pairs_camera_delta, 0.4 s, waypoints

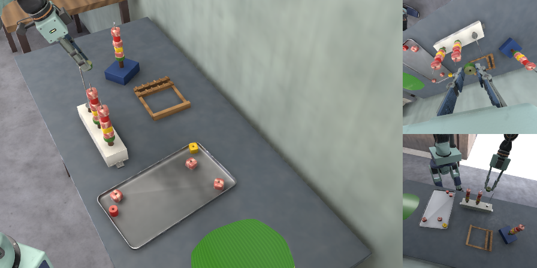R -354 -219 1226, 35 55 76, -37 -67 65, 33. Base. Camera 1042, 1 -68 -73

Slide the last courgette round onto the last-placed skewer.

position x=-19 y=-25 z=+35 rotation rx=+0.7 ry=-6.1 rz=-6.7 grip=-4 | base forward=+0 left=+0 turn_left=+0.0
